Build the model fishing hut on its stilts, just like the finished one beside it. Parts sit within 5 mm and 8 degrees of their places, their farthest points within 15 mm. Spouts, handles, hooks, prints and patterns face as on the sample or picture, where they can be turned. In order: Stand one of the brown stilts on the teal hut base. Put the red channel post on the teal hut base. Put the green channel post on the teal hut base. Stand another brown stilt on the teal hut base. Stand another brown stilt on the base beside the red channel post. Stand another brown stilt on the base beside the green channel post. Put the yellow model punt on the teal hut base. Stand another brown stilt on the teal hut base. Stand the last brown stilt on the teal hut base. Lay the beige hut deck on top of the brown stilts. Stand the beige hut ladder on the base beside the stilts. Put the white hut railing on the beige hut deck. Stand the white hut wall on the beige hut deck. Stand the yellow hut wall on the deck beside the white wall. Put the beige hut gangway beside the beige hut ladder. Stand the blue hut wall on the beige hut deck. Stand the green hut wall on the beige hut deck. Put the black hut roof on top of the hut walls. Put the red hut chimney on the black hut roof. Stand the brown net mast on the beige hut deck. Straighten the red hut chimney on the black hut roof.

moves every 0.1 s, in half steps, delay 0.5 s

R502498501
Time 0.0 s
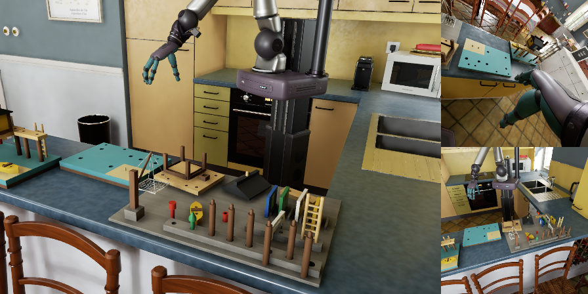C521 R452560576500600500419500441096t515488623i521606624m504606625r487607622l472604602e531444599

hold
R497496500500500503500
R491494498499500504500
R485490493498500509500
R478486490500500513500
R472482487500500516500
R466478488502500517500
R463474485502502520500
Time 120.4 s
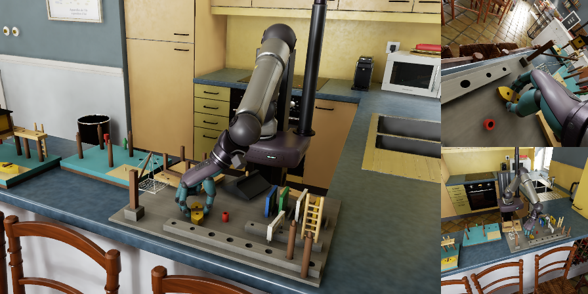C521 R490616443500600500401500490027t515524625i524567626m506566626r490540566l479539560e544519520

Rr500500497
hold
R500492503m500494498r500500497l500500498
R499484504
R499468504
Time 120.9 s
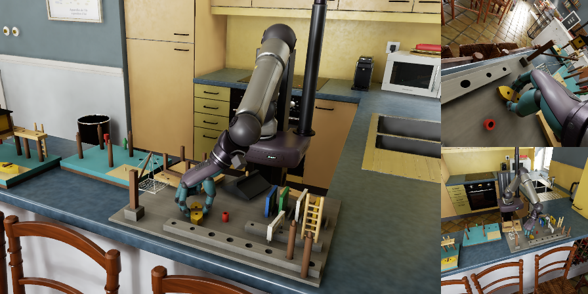C521 R490616443500600500401500490025t515527624i523567625m506567625r490540562l479539556e544519520

R497450507r499501498l500501498
R492432516500494500500
R486418533500488500500
R473412558500478500500r500502499l500501499
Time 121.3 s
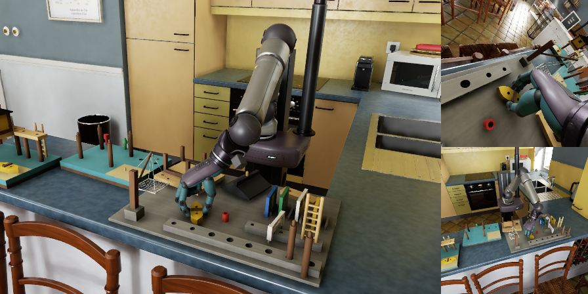C521 R490615443500600500401500490025t515527624i523567625m506567625r491540559l479540553e544518521

R460412584500468500500
R441426607500456500500
R427444621500448500500
R413464623500444500500
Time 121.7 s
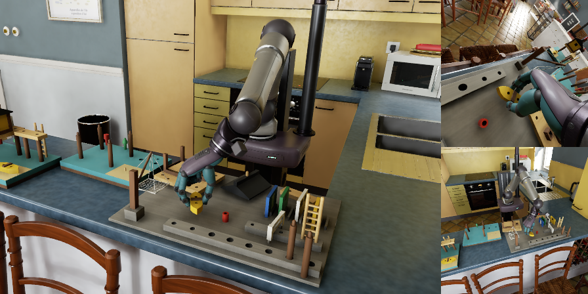C521 R489607445500600500401500488025t515527624i523567625m506567625r490541557l479541551e544516524

R408482613500444500500
R403496604500446500500
R401508590500448500500
R400514581499450502500
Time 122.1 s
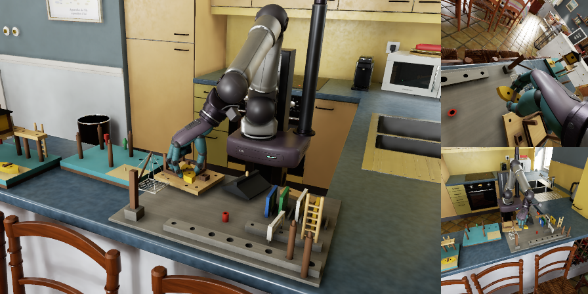C521 R482594458500600500405500469025t515527624i523567625m506567625r490542556l478542551e541506541

R395522572499452502500
R390532568499452502500
R394540558499456502500
R405546547499462502500
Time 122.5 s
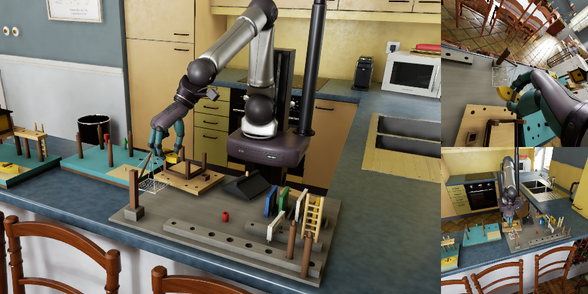C521 R465591479501600501422501437025t515527624i523567625m506567625r490542556l478542551e533500560

R429546533499472502500
R454544522499482502500
R474534513499488502500
R489522507
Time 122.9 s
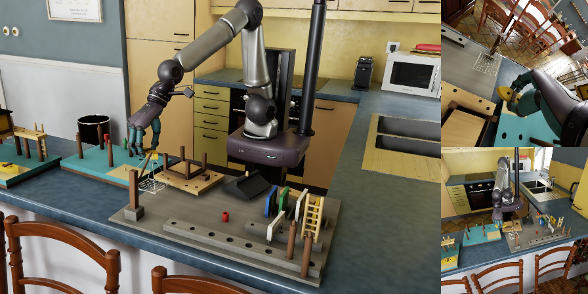C521 R447596490501600501442501418025t515527624i523567625m506567625r490542556l478542551e520502563

R496512505
hold
hold
hold
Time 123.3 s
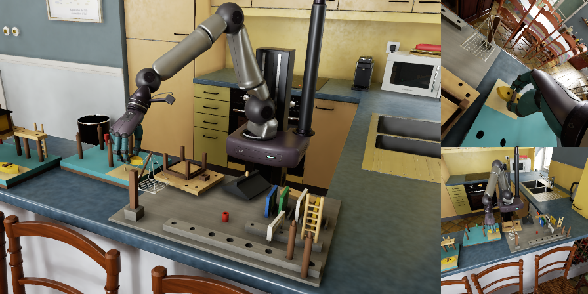C521 R438603494500600500453500412025t515527624i523567625m506567625r490542556l478542551e509505564

hold
R502498501
hold
R503498500
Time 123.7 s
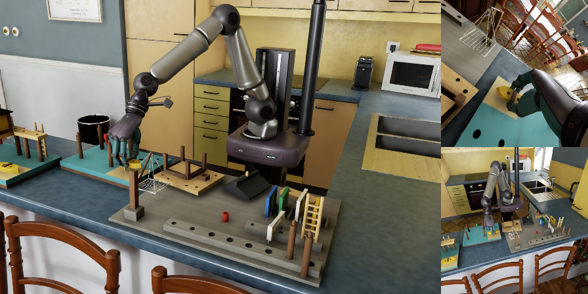C521 R437606494500600500455500411025t515527624i523567625m506567625r490542556l478542551e506506564

R504498501t500512497r500501499
R504498501
hold
hold
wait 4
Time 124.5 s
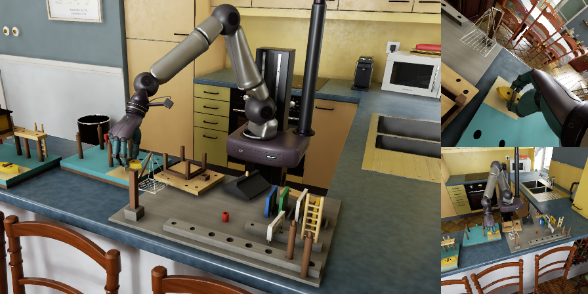C521 R437606494500600500455500411025t515527624i523567625m506567625r490543556l478542551e506506564

R502500501
R500506500
R500510500500500503500
R500512500
R500512500
R502512501
R500512503
R500512503
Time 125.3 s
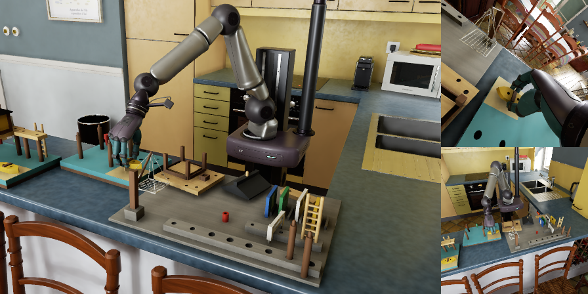C521 R437607494499600500455500411025t515527624i523567625m506567625r490543556l478542551e506506564

R500512503
R502514501
R502512501
hold
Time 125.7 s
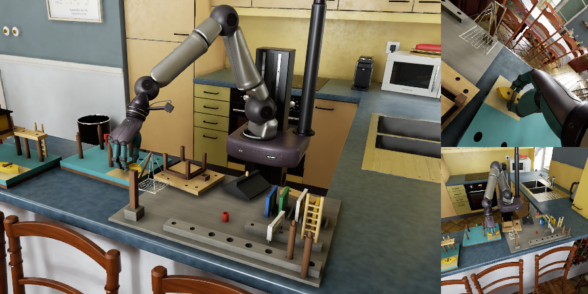C521 R437609494499600500455500411025t515527624i523567625m506567625r490543555l478542551e505507564

hold
hold
R502500504
R502498504t501509498i500495499m500495498
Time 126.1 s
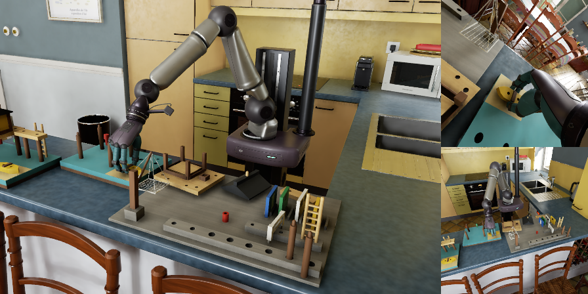C521 R437611494499600500455500411025t515527624i523567625m506567625r490543556l478542551e503508563

Rt500503500i500498500m500498500
R502498501t500499500i500501500m500501500
R502498501t500497500i500503500m500503500
Rt500495500i500505500m500505500
Rt500494500i500506500m500506500r500498504l500499504
Rt500496500i500503500m500504500r500499503l500499503
Rr500498507l501498506
Rr500499504l500500503
R502496501l500500503
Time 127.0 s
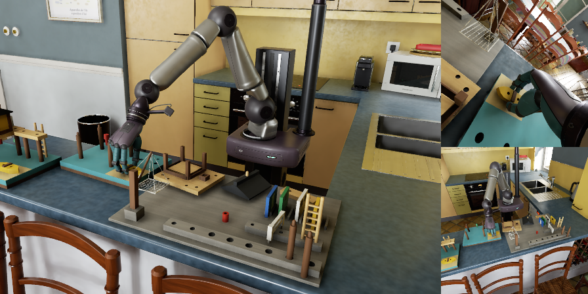C521 R437611494499600500455500411028t515525625i524568625m506569626r490543555l478542551e503508564

R502494501r500500502l500500502
R502484501
R502472501t501506500i500495500m500494500r500500503l501499503
R506454499
